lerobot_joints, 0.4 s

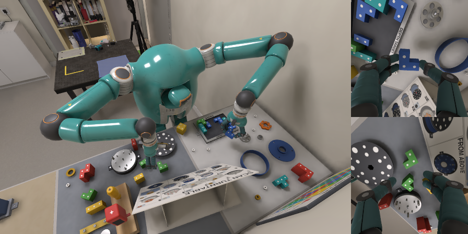R joints 82 75 -66 129 -87 86 -79, 356 -214 112, 1 0 -100, 88 -48 1, 56, tips 0 -37 146, 12 36 147, -12 36 147. L joints 116 70 -108 122 -78 65 92, 388 193 109, 1 0 -100, 91 40 0, 39, tips 0 28 145, 12 -28 146, -12 -28 146. Torso joints 475. Base. Camera 697 -246 787, -59 25 -76, 41 91 -2
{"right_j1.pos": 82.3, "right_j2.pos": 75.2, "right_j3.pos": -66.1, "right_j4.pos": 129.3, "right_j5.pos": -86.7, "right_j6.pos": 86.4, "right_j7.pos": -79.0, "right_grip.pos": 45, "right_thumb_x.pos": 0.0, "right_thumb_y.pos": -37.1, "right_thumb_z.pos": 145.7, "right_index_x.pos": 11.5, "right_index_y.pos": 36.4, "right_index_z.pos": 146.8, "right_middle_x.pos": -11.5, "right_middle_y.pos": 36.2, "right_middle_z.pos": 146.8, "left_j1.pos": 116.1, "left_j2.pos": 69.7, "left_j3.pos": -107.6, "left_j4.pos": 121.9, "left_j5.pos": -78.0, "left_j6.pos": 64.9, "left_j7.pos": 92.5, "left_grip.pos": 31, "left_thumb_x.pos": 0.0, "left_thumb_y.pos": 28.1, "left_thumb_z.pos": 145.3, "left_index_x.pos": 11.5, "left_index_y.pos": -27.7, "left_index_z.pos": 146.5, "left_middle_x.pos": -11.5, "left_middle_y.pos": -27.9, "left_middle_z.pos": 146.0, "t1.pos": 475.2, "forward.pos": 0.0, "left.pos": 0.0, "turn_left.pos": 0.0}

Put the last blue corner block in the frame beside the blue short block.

{"right_j1.pos": 82.2, "right_j2.pos": 75.0, "right_j3.pos": -66.2, "right_j4.pos": 129.1, "right_j5.pos": -86.8, "right_j6.pos": 86.4, "right_j7.pos": -79.1, "right_grip.pos": 45, "right_thumb_x.pos": 0.0, "right_thumb_y.pos": -38.2, "right_thumb_z.pos": 145.7, "right_index_x.pos": 11.5, "right_index_y.pos": 36.1, "right_index_z.pos": 146.9, "right_middle_x.pos": -11.5, "right_middle_y.pos": 37.1, "right_middle_z.pos": 146.9, "left_j1.pos": 114.0, "left_j2.pos": 74.7, "left_j3.pos": -105.9, "left_j4.pos": 125.1, "left_j5.pos": -79.3, "left_j6.pos": 66.7, "left_j7.pos": 45.5, "left_grip.pos": 19, "left_thumb_x.pos": 0.0, "left_thumb_y.pos": 17.8, "left_thumb_z.pos": 142.7, "left_index_x.pos": 11.5, "left_index_y.pos": -18.8, "left_index_z.pos": 144.5, "left_middle_x.pos": -11.5, "left_middle_y.pos": -20.7, "left_middle_z.pos": 144.7, "t1.pos": 476.0, "forward.pos": -0.2, "left.pos": -0.2, "turn_left.pos": 0.0}
